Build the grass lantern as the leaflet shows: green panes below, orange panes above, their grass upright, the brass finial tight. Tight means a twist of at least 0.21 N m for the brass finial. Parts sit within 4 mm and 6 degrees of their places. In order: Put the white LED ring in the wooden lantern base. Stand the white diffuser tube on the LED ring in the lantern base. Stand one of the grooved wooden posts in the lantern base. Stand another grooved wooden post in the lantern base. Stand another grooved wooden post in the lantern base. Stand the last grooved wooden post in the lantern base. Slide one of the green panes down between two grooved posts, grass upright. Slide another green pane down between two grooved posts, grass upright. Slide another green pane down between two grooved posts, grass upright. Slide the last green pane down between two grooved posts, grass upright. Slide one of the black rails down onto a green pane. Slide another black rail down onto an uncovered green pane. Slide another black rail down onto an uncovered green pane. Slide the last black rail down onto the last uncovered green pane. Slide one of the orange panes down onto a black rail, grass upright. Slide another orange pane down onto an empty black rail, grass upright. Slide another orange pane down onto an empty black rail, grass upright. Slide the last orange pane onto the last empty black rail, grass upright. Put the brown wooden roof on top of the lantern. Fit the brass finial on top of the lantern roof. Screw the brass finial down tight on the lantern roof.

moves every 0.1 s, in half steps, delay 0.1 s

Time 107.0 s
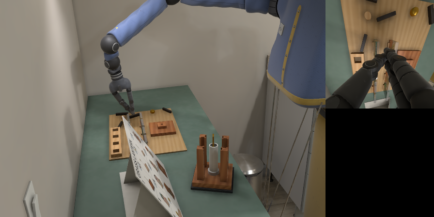C524 R441683659519598503597481514000t500511681i515519691m485519691e508548710

Rt500490503
Rt500490503
Rt500490503
Rt500490503
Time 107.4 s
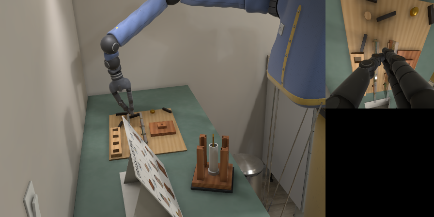C524 R441683659519598503597481514000t500501684i515514690m485514690e508548710

Rt500490502
Rt500490502
Rt500489502
Rt500489501
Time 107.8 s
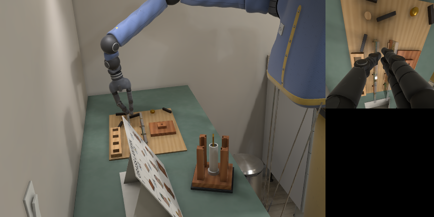C524 R441683659519598503597481514001t500490686i515513690m485513690e508548710

Rt500492500
Rt500492500
Rt500491499
Rt500490500
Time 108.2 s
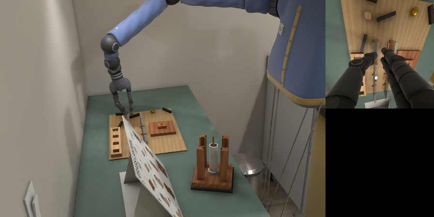C524 R441683659519598503597481514011t500480686i515513690m485513690e508548710

Rt500489500
Rt500490499
Rt500490499
Rt500490499
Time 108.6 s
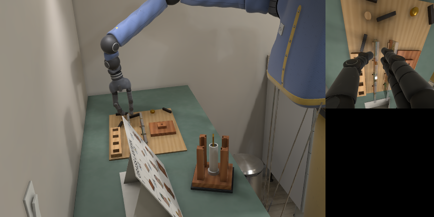C524 R441683659519598503597481514023t500468685i515513690m485513690e508548710

Rt500490499
Rt500490498
Rt500491498
R501498498
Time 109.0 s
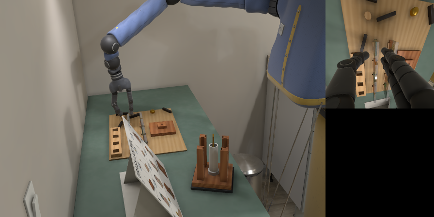C524 R441683659519598503597481514035t500456683i515513690m485513690e508548710

R501506498500498500500t500499499
R503520499
R502536501501498498500t500502499
R502544501t500502499
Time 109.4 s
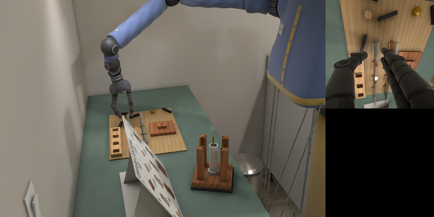C524 R441690659520598503597480515036t500455682i515513690m485513690e506551708

R502542501500498500500t500503499
R503534499t500503499
R503522499t500503499
R503510497t500503499
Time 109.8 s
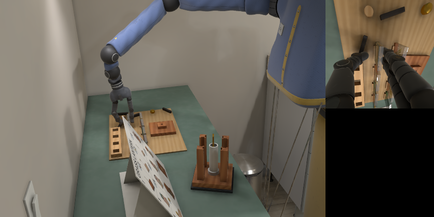C524 R441697660520598503597480516033t500458681i515513690m485513690e505557706

R503500497t500503499
Rt500503499
Rt500503499
Rt500503499
Rt500493499
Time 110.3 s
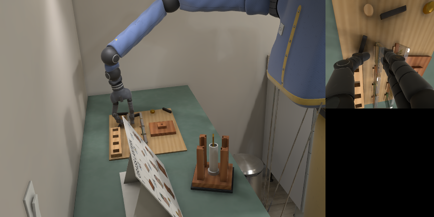C524 R441697659520598503597480516029t500462680i515513690m485513690e505557706

Rt500496499
Rt500515498
Rt500515499
Rt500515498
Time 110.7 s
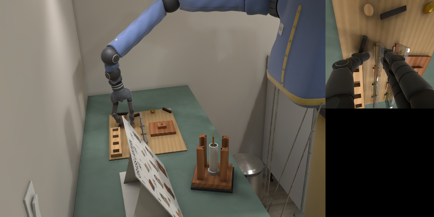C524 R441697659520598503597480516021t500470678i515513690m485513690e505557706

Rt500515497
Rt500514497
Rt500514496
Rt500514495
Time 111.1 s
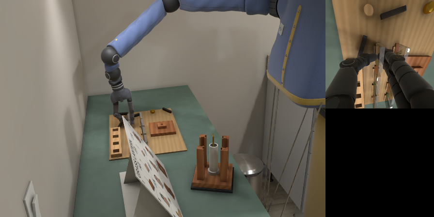C524 R441697659520598503597480516007t500484676i515514690m485514690e505557706

Rt500514495
Rt500514495
Rt500514495
hold
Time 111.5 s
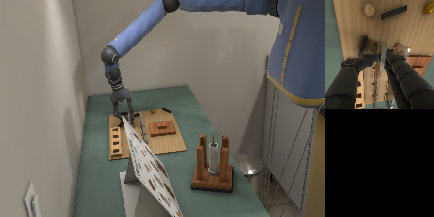C524 R441697659519598503597481516006t500488675i515517690m485517690e505557706

Rt500513494
Rt500513494m500496499
hold
R503492499
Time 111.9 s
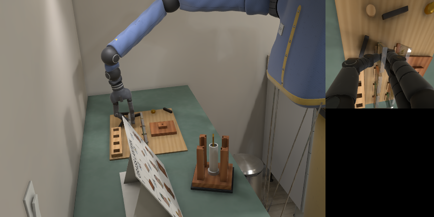C524 R441697659519598503597481516006t500490675i515519690m485518690e505557706

R503474499
R506448496500498500500
R511416490500494500500e505450509
R521394478498488499500
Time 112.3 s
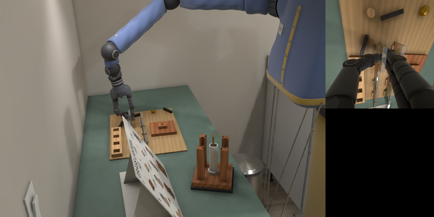C524 R442683658518598503596481519005t500491675i515519691m485519690e507550709

R532390462496476500500
R548404447495462502500
R557418436492452503500
R563436427492446503500e509454500
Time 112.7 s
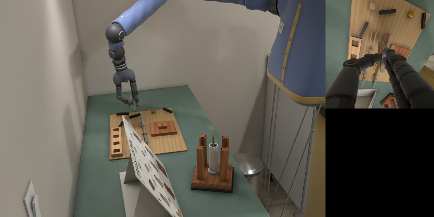C524 R451666648515599503589485544005t500491675i515519691m485519690e511536713

R568452421492442503500e504460491
R572464416492442503500e499470487
R575472415494444504500e494478480
R576478413494444504500e490482474
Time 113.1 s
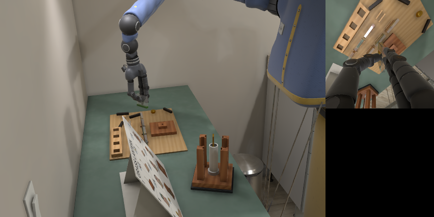C524 R466658630509599504561491578005t500491675i515519691m485519690e511527710

R576480413495442502500e488480468
R577480416497442503500e486480463
R577482416496444505500e485482456
R576482413497444503500e483480451
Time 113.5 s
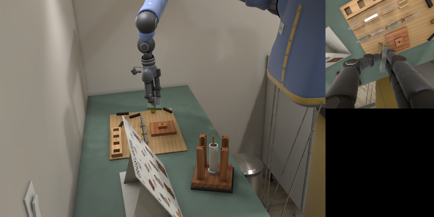C524 R483654612504600504522495597005t500491675i515519691m485519690e508521701

R575482415498442504500e480480441
R575480415498444504500e481480435
R575480415500444504500e481478430
R577482416501444503500e481480419
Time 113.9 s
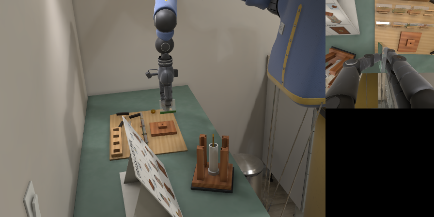C524 R499650593498600504478495597005t500491675i515519691m485519690e503515685

R577482416501444503500e484480414
R577482416503444503500e485480406
R575482415503444503500e489480401
R575482415503442503500e495476397
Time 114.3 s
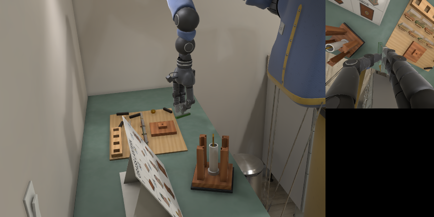C524 R515647574493600505438492578005t500491675i515519691m485519690e500510662

R577482416505442504500
R577482416505444504500
R578486414506446505500
R579494410507448503500
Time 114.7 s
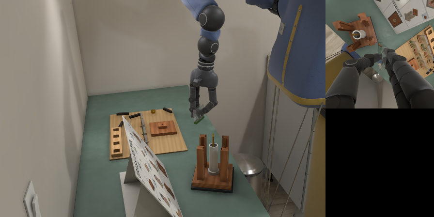C524 R531644556487599505411486544005t500491675i515519691m485519690e501504634

R582504409505458502500e518498370
R574518417504470502500e521508380
R559538436502482501500e512532405
R538546458
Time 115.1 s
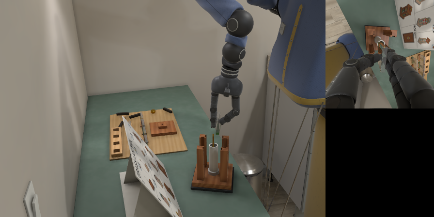C524 R548650537484599505403483520005t500491675i515519691m485519690e506506605

R517538481
R506524496
R502510501
hold
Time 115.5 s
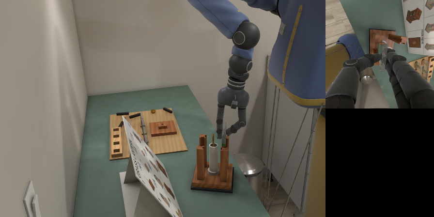C524 R549655535484599505403484520005t500491675i515519691m485519690e505512600

hold
hold
hold
hold
hold
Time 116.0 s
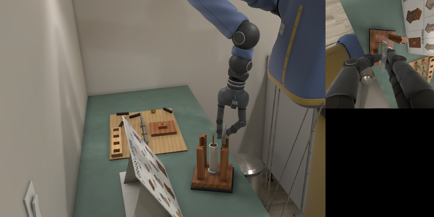C524 R549655535484599505403484520005t500491675i515519691m485519690e505512601

hold
hold
R504500500
hold
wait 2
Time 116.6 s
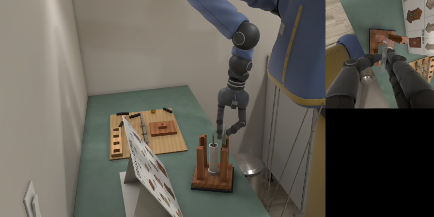C524 R549655536484599505403484520005t500491675i515519691m485519690e505512601

R504498500
R506500501
R507500499500502500500
R505502498
hold
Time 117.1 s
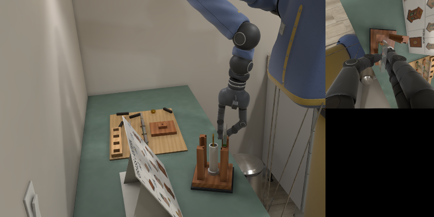C524 R550656536484599505404484521005t500491675i515519691m485519690e505512600

R503500499
R503502499
R503504499
R503504499
